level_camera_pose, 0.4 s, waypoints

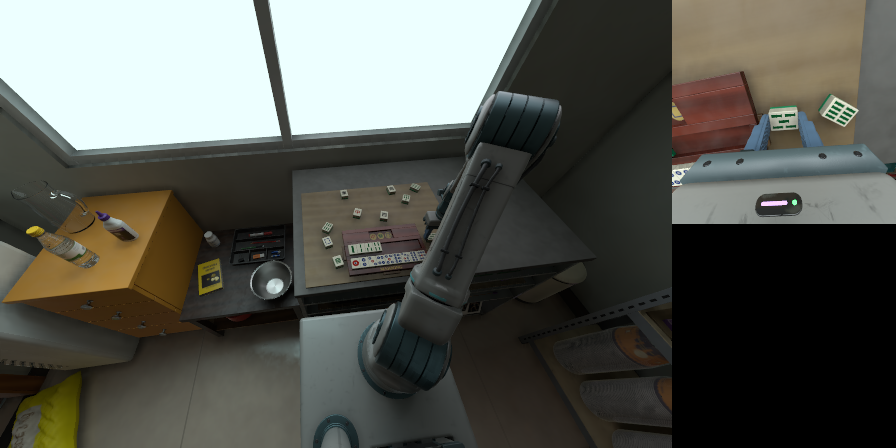R 366 701 482, -1 100 0, 100 1 3, 39. Base. Camera 735, 0 79 61, 100 0 0
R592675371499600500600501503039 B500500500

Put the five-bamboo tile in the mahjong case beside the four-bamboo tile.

R591668370500600500600500504029
